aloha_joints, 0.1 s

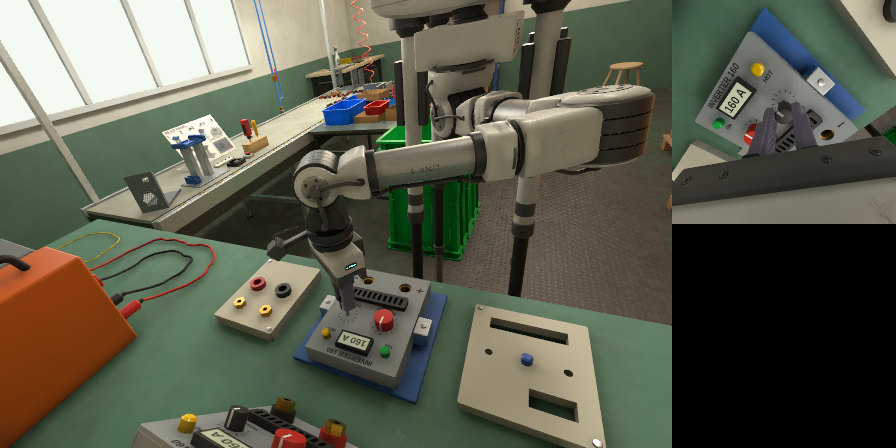R joints -45 97 89 110 83 88 -31, 702 -88 81, 0 0 -100, -56 -83 0, 21. Torso joints 636. Camera 1027 161 468, -70 -51 -50, -49 85 -17
[-0.778, 1.696, 1.559, 1.918, 1.448, 1.536, -0.544, 0.19, 0.636]

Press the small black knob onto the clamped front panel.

[-0.778, 1.688, 1.571, 1.921, 1.460, 1.527, -0.550, 0.00, 0.636]
